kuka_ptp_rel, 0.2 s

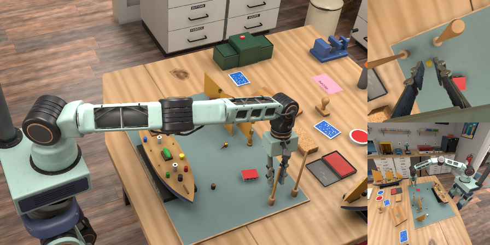R joints -143 -76 -128 48 -63 75 101, 663 -269 66, -3 -17 -99, -99 15 0, 26. Torso joints 443. Base. Camera -90 -999 1254, 35 64 -69, 89 -46 3

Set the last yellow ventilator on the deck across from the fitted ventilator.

PTP_REL {A1 -0.16, A2 -0.33, A3 -0.06, A4 -0.34, A5 -0.08, A6 -0.11, A7 -0.07}
